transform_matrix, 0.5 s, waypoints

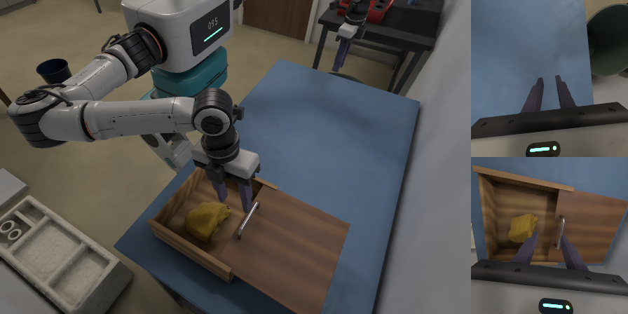R 460 -390 161, 16 0 -99, 99 1 16, 56. L 491 327 137, 0 0 -100, 10 100 0, 30. Base. Camera 615 -651 705, -32 54 -78, 86 51 1
right matrix: -0.010 0.987 0.160 0.460 1.000 0.010 0.003 -0.390 0.002 0.160 -0.987 0.161; gripper: 0.056
left matrix: -0.995 0.096 -0.002 0.491 0.096 0.995 0.000 0.327 0.002 0.000 -1.000 0.137; gripper: 0.030
base: 0.000 0.000 0.000

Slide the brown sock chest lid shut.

right matrix: -0.011 0.980 0.199 0.493 1.000 0.011 0.001 -0.390 -0.001 0.199 -0.980 0.159
left matrix: -0.995 0.096 -0.002 0.491 0.096 0.995 -0.001 0.326 0.002 -0.001 -1.000 0.137
